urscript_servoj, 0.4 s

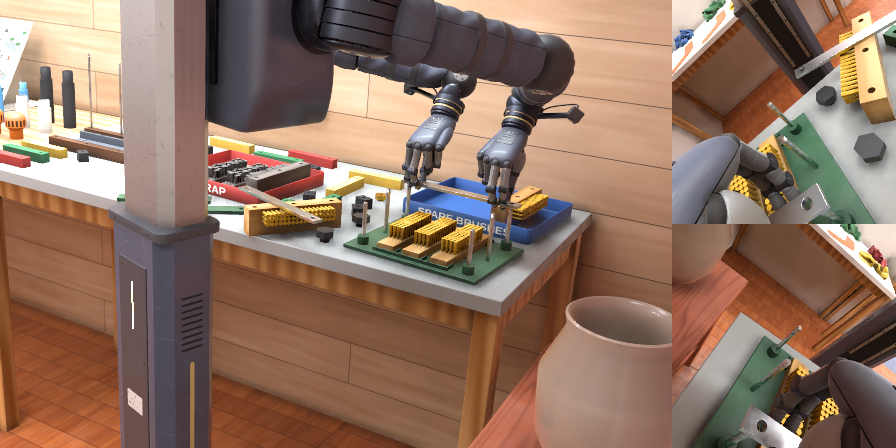R joints 78 22 -98 61 104 -106 -152, 517 -193 107, 0 1 -100, -98 -21 0, 17, tips 15 31 124, 24 63 125, 6 64 124, -10 43 56, -22 42 51. L joints 73 4 -91 56 110 -96 -116, 477 -12 108, 0 0 -100, 98 20 0, 17, tips 15 -30 124, 24 -62 125, 7 -62 126, -10 -42 56, -22 -42 51. Torso joints 740. Base. Camera -775 -1063 561, 66 68 -32, 73 -68 6
servoj([1.3588, 0.3886, -1.7167, 1.0596, 1.8074, -1.8520, -2.6610]) # right
rq_move(210) # right
set_thumb([0.015, 0.031, 0.124]) # right
set_index([0.024, 0.063, 0.125]) # right
set_middle([0.006, 0.064, 0.124]) # right
set_ring([-0.010, 0.043, 0.056]) # right
set_little([-0.022, 0.042, 0.051]) # right
servoj([1.2754, 0.0663, -1.5818, 0.9753, 1.9228, -1.6724, -2.0284]) # left
rq_move(210) # left
set_thumb([0.015, -0.030, 0.124]) # left
set_index([0.024, -0.062, 0.125]) # left
set_middle([0.007, -0.062, 0.126]) # left
set_ring([-0.010, -0.042, 0.056]) # left
set_little([-0.022, -0.042, 0.051]) # left
set_torso([0.740])
set_base([0.000, 0.000, 0.0000])

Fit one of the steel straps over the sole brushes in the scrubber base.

servoj([1.3203, 0.3502, -1.7218, 0.9782, 1.7911, -1.8504, -2.7121]) # right
rq_move(249) # right
set_thumb([0.017, 0.047, 0.118]) # right
set_index([0.023, 0.053, 0.122]) # right
set_middle([0.006, 0.056, 0.121]) # right
servoj([1.2410, 0.0363, -1.5863, 0.8980, 1.9127, -1.6780, -2.0686]) # left
rq_move(249) # left
set_thumb([0.017, -0.048, 0.118]) # left
set_index([0.022, -0.053, 0.123]) # left
set_middle([0.006, -0.052, 0.122]) # left
set_ring([-0.011, -0.042, 0.056]) # left
set_little([-0.021, -0.041, 0.051]) # left
set_base([0.000, 0.000, 0.0001])
